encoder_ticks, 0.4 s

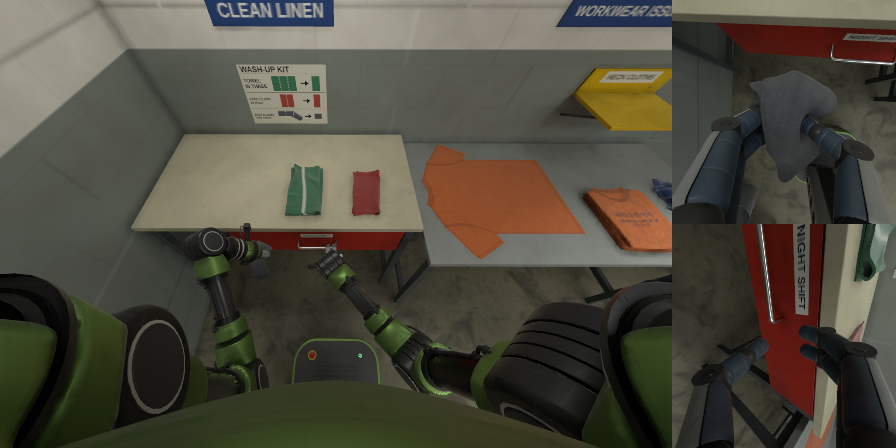R joints -40 0 90 -6 -82 39, 497 23 844, 76 1 -64, 64 2 76, 34, tips 0 -26 145, 12 24 146, -12 25 146. L joints 21 -10 129 39 -110 79, 424 285 995, 32 13 -94, 2 -99 -14, 11, tips 0 21 144, 12 -8 145, -12 -6 145. Torso joints 715. Base. Camera 102 2 1707, 53 0 -84, 1 -100 0
1596,2045,3071,1975,1116,2490,34,0,-26,145,12,24,146,-12,25,146,2288,1931,3519,2492,792,2942,11,0,21,144,12,-8,145,-12,-6,145,715,0,0,2048

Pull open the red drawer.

1618,2192,2738,1973,1302,2502,34,0,-26,145,12,25,146,-12,25,146,2393,1925,3489,2469,782,2835,0,0,2,136,12,8,138,-12,8,138,715,0,0,2048
